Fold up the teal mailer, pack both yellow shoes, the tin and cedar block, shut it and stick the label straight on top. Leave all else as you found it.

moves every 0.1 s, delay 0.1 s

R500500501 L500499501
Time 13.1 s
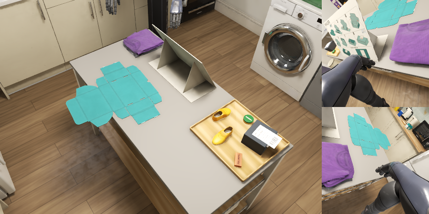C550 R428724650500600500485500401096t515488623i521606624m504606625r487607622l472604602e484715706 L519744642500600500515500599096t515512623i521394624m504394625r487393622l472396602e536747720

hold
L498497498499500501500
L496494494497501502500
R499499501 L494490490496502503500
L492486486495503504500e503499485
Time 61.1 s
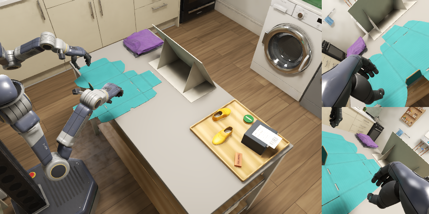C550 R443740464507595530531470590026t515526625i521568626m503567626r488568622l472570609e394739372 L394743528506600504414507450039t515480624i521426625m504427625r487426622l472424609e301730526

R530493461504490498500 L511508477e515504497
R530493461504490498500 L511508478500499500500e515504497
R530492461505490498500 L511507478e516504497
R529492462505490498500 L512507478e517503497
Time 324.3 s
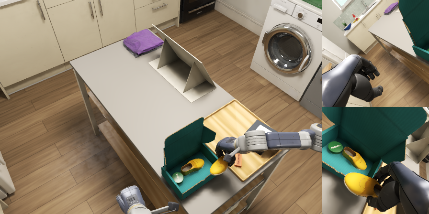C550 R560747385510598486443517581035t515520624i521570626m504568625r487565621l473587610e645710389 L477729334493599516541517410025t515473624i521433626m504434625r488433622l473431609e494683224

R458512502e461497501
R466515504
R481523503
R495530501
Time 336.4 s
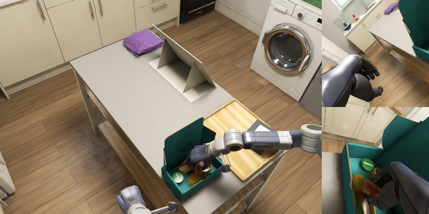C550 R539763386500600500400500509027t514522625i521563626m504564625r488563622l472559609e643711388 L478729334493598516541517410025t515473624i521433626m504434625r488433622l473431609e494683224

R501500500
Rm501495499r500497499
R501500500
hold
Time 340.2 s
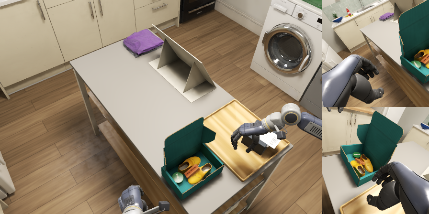C550 R585737397478592467408492539035t515522625i521572625m504572625r487572622l472574609e687711370 L486729337531592525543510410035t515478624i521428626m504428625r488428622l473426609e496689223

R516486520477518511500 L515500503506501476500
R516487519478518511500 L514501503506502476500
R513488519478517510500e503507490 L513501505506502476500e505524509
R507490521479515510500e499505496 L510502510506501477500e503522513
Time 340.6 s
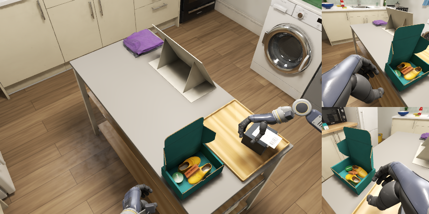C550 R590731404456574450421495561035t515522625i521572625m504572625r487572622l472574609e688715364 L492728338559575531543503410035t515478624i521428626m504428625r488428622l473426609e498698225

R491497526483510511500e486507508 L499505524507500481500e497522526
R473505530487504511500e473507521 L488507538507499484500
R464509532489502511500e465506526 L483508545507499486500
R463508532489502512500e462505525 L482508545507499486500
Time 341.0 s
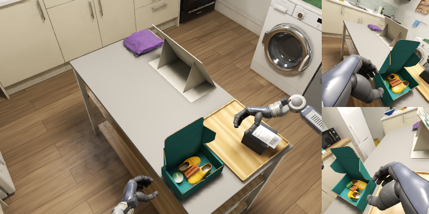C550 R580730418438549439430500571035t515522625i521572625m504572625r487572622l472574609e679718371 L490730354578549538544500410035t515478624i521428626m504428625r488428622l473426609e496709241

R464507531490502512500e460503524 L483508544507498486500
R465507526491502511500e459501522 L487507541506498487500
R470504508494501507500 L503504531504498492500
R474501490 L518501521
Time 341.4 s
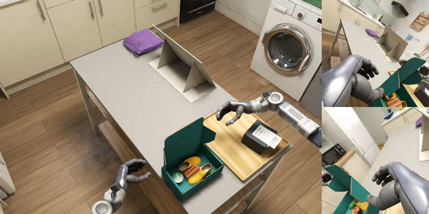C550 R565733428431530434431500572035t515522625i521572625m504572625r487572622l472574609e663719379 L485733372585531543545500411035t515478624i521428626m504428625r488428622l473426609e495713260

R477499481 L525498514
R478498480 L526498512
R479499481 L525499513
R479500483e497503499 L523500514e500501506
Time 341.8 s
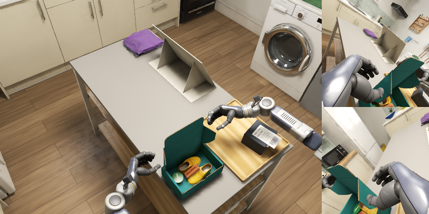C550 R555732420431530434431500572035t515522625i521572625m504572625r487572622l472574609e661722377 L496732378584531544546500411035t515478624i521428626m504428625r488428622l473426609e497716262

R480500484e497501501 L523500513e500500506
R482499484 L521499511e501501506
R489499489 L514499506
L506499502
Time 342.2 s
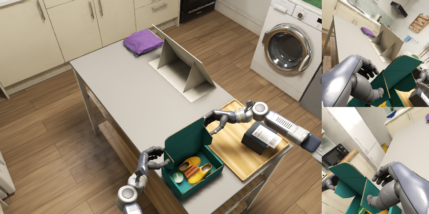C550 R548733414431531434431500572036t515521625i521572625m504572625r487572622l472574609e659722377 L503733383584531544546500411035t514478624i521428626m504428625r488428622l473426609e497716263

R500499498 Lt501501500
hold
Lt502501500
Lt502500500
hold
L501498499
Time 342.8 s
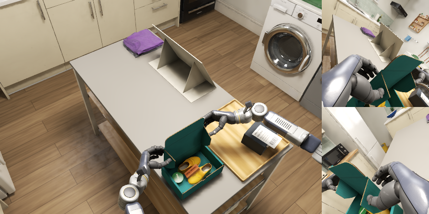C550 R548733414431531434431500572035t515522625i521572625m504572625r487572622l472574609e659722377 L504733383584531544546500411036t515479624i521428626m504428625r488428622l473426609e497716263

hold
L501499499
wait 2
R498499497t501506499i500496500m500496500r500495500l500495500 L503499501t500495500i500506500m500505500r500505500l500504500
R495499496t500506500 L506499503
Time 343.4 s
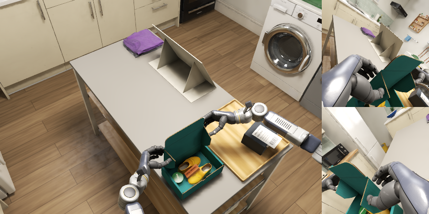C550 R547733414431531434431500572035t515522625i521572625m504572625r487572622l472574609e659722377 L504732383584531544546500411036t515479624i521428626m504428625r488428622l473426609e497716263

R493500496i500496500m500496500r500495500l500495500 L507500505i500506500m500505500r500505500l500504500
R493500497t500504500i500496500m500496500r500495500l500495500 L507500505t500495500i500501499m500505500r500505500l500505500
R494500496t500506499i500496500m500496500r500495500l500495500 L507500505t500500499m500505500r500505500
R493500496t500501499i500496500m500496500r500495500l501494500 L507500505t500499500i500502500m501500500r500506500l500505500
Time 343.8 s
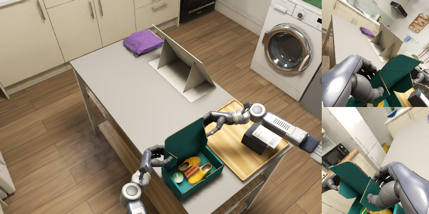C550 R545733413431531434431500572027t515525625i521568625m504567625r487566622l472568609e658722377 L506732385584531544546500411028t515476624i521433626m504433625r488434622l473431609e497716265

R493500496i500501500m500498500r500495500l501494500 L507500506t501493498i500506499m500501499l500505500
R493500496t501508498i500498499r500498500l500498500 L507500506r500501500
R493500496 L506500506r500501500
R492501496r500499500 L506501506m500501500r500502499
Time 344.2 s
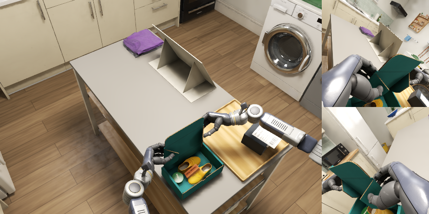C550 R542733412431531434431500572021t515528623i521565625m504564625r487561622l472562609e656723378 L508732388584531544546500411020t515471623i521437625m504435625r488439622l473437609e497717267

R492501497i500498500 L506501506t500496500i500503500r500501500
R493501498t501503500 L505501505t500496500i499504500r500501500
R496500498t501504500i500497500m500499500r500499499l500499500 L504500503t500494499i499505499m500502499l499501500
Rt501506499m500498499r500498499 Lt500493498i500506498m500503499r500501500l499502500
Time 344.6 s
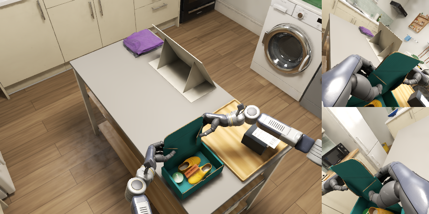C550 R539733411431531434431500572016t515532623i521563625m504564625r487560622l472563609e654723378 L510733390584531544546500411016t515468623i521438625m504436625r488440622l473438609e498717269

Rt501507498i500496499m500497499l500498500 Lt501492498i500507498m500504499r500502499
Rt501508498i499496499m500497499r501500500 Lt501492498l500502500
Rt501508498i499495499 Lt501492498i500506498
Rt501508498 Lt500495499i500505499m500501500l500502500
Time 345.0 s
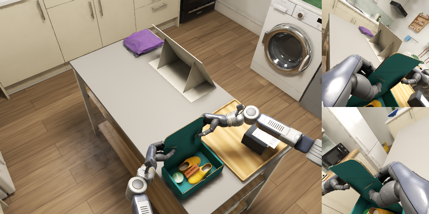C550 R538733411431531434431500572009t515536622i521560624m504561624r488559621l472561609e654723378 L510733391584531544546500411008t515463622i521442624m504440624r488442621l472440609e498717269

Ri500495499m500498500l500499500 Li500505499m500501500
Rt501506498i500495499r499500500l500498500 Lt500495499m500502500
R501499500m500498500 Lt500494498i499505498l500502500
Rt501506499i500495499l501498500 Lt501493498m500502500
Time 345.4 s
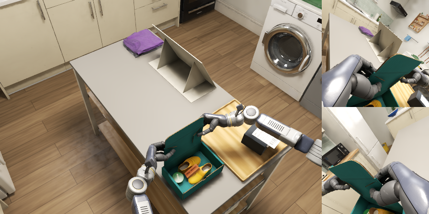C550 R538733411431531434431500573005t515539622i521559624m504559624r488559621l472559609e654723378 L510733391584531544546500411006t515463623i521443624m504442624r488442621l472442609e498717269

Rt501507498 Li500506498
R501499500t501509497i500494498m500498499 Li500506499
Rt501512495i500493497m500497499r500499500
Rt502515495i500491497m500496499 Lt501490497i499508498m500502500
R503498500t501507498i500496499m500498500
R506498501t500499500i499500500m500501500r500501500 Lt500492498i500507498l500501500
R509497501t500498500i499501500m500502500r500503500l500502500 Lt500489497i500509497m501502499l500502500
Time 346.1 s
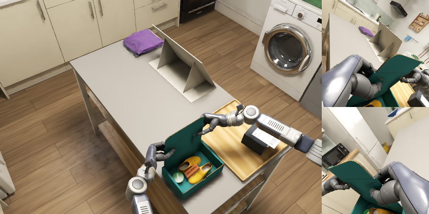C550 R539733411431531434431500573004t515539623i521558625m504558624r487558621l473558609e654723378 L510733391584531544546500411005t515463623i521444625m504443624r488442621l472443609e498717269

R511497502t500497500i500503500m500503500r500504500l500503500 Lt500487496m501503499
R513498503t500497500i500503500m500504500r500505500l500505500 Li499509496
R517498506t500492500i500507500m500508500r500509500l500508500 Li499510496m500504499l500502500
R521499509t500483500i500515499m500516499r500510500l500514501e510497500 Lt500488496i499510497
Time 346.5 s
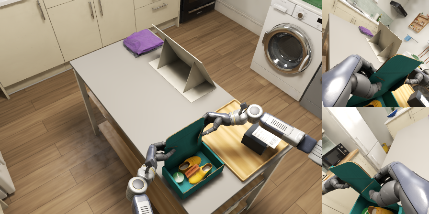C550 R544733413431531435431500573016t515533623i521564625m504563625r487563621l473562609e658723377 L510733391584531544546500411004t515463623i521444625m505444624r488442621l472445609e498717269

R524499511t500482500i500516499m500514500r500511501
R526496515t500489501i500509500m500508500r500508501l500510500 Lt500490497i500509497m500503499
R529491520t500497501i500501501m500501501l500506499 Lt500491497i500508497m500502499
R522482521504502495500 Lt500492497i500507497r500499500
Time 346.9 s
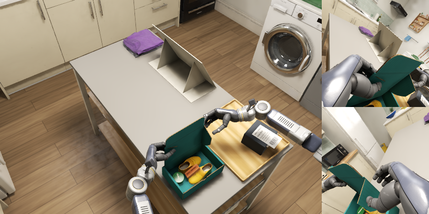C550 R554731419431531435431500573047t515516624i521579625m504577625r487575622l473576610e662721377 L510733391584531544546500411004t515463624i521444625m504444625r488442621l472447609e498717269

R504473518511504487500i500498500r500501500e512467523 Li499506498
R489467514516506480500e510450532 Lt500493498i499505498m500501500
R482465510518507477500e504439534
R478467505518507476500e494431533
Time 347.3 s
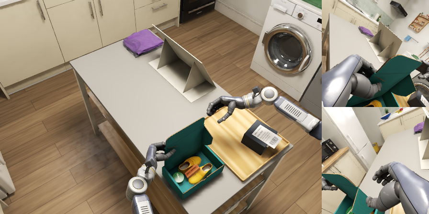C550 R555721428436556447437501577044t515517625i521576625m504576625r487577622l473579609e666702389 L510733391584531544546500411005t515464624i521444625m504444625r488441621l472447609e498717269

R473471499518508475500
R467476490516509475500
R460481481515509475500 Lm500502499r500499501
R457485476514510474500
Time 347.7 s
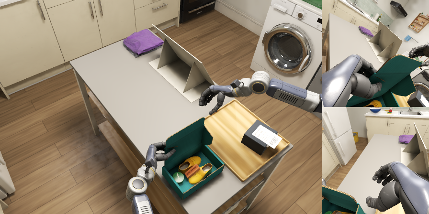C550 R543711427459586471447502585044t515517625i521576625m504576625r487577622l473579609e652670399 L510733391584531544546500411005t515464624i521444625m504444625r488441621l472447609e498717269

R455486475514511474500e417447495
R456487475514510476500e413461484 Lr500501500
R457489474512508480500e416477475
R459494472508506486500e429492472 Lt500492498i500506498
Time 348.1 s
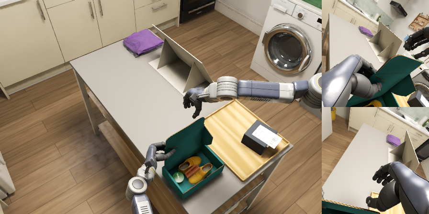C550 R525706417491599495460501592044t515517625i521576625m504576625r487577622l473579609e616653393 L510733391584531544546500411005t515464624i521444625m504444625r488440622l472447609e498717269

R460500470e444503474 Lt500490497i500507498m500503499r500501500
R470507474e462507481 Lt500489497
R484511484500500500500 Lt500490497r500501500
R494512491 Ll500501500
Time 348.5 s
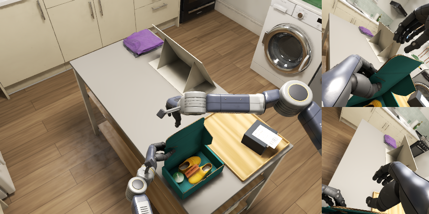C550 R510707406500600500464500593044t515517625i521576625m504576625r487577622l473579609e599654385 L510733391584531544546500411005t515463624i522444626m504444625r488441621l472447609e498717269

R497513493 Lt500492497i499506498r500501500
R500510491 Lt499494499i499505499
R506505487 Lt499496499i499504499m500502499
R511503485
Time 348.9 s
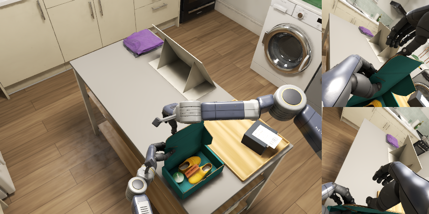C550 R509711402500600500464500593044t515518625i521576625m504576625r487577622l473579609e599656385 L510733391584531544546500411005t515465624i521445626m504445625r488442621l472448609e498717269

R512503484
R511504485t500498500e505495502 Lt499494498i500501499m500499500
R511506485t500497500 Lt500494498
R511507485t500496500 Lt501493498
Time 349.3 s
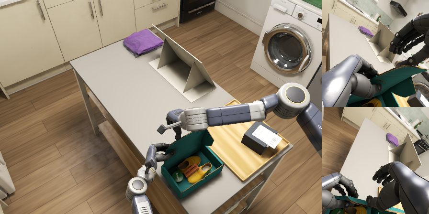C550 R513712397500600500464500593042t515520624i521576625m504576625r487577622l473579609e601655386 L510733390584531544546500411006t514468625i521447625m504446624r488442621l472447610e498717269

R511509486 Lt502490497i500501500
R510512488t500494500 Lt502485496i500503499m500501500r500501500
R508516489t499492500 Lt503482496m500502500
R507519492t498490501 Lt504481495i500503499l500502499
